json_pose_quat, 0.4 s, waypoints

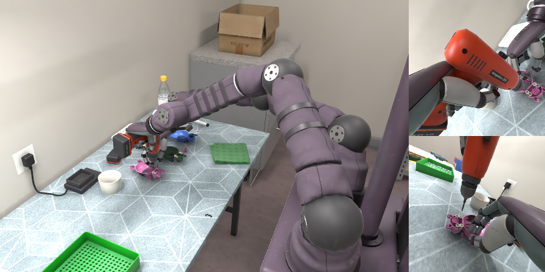R 732 -206 712, -4 40 -91, 48 81 34, 0, tips 14 35 139, 23 49 140, 5 50 140, -9 36 58, -23 36 52. L 712 -76 844, 25 12 -96, -93 31 -21, 0, tips 56 -42 129, 18 -23 100, 6 -25 73, -7 -21 68, -19 -20 77. Camera 85 770 1505, 35 -79 -50, -91 -42 2
{"right": {"position": [0.732, -0.206, 0.712], "rotation": [0.070, -0.236, -0.949, -0.195], "gripper": 0.000, "thumb": [0.014, 0.035, 0.139], "index": [0.023, 0.049, 0.140], "middle": [0.005, 0.050, 0.140], "ring": [-0.009, 0.036, 0.058], "little": [-0.023, 0.036, 0.052]}, "left": {"position": [0.712, -0.076, 0.844], "rotation": [0.137, -0.588, 0.796, -0.027], "gripper": 0.000, "thumb": [0.056, -0.042, 0.129], "index": [0.018, -0.023, 0.100], "middle": [0.006, -0.025, 0.073], "ring": [-0.007, -0.021, 0.068], "little": [-0.019, -0.020, 0.077]}}

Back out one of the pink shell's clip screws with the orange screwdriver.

{"right": {"position": [0.732, -0.205, 0.712], "rotation": [0.070, -0.236, -0.950, -0.194], "thumb": [0.015, 0.059, 0.129], "index": [0.021, 0.039, 0.136], "middle": [0.005, 0.037, 0.133]}, "left": {"position": [0.713, -0.076, 0.835], "rotation": [0.135, -0.589, 0.797, -0.028], "thumb": [0.072, -0.050, 0.118], "index": [0.017, -0.023, 0.100], "middle": [0.005, -0.029, 0.070], "ring": [-0.008, -0.025, 0.064], "little": [-0.018, -0.018, 0.071]}}
